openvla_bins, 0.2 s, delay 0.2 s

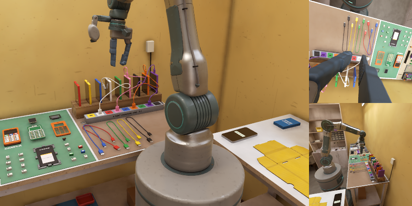R -164 -165 1227, -10 96 26, -92 1 -38, 24. Base. Camera 622, 3 -92 -39

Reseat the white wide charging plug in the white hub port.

134 118 151 138 123 121 68 128 128 128
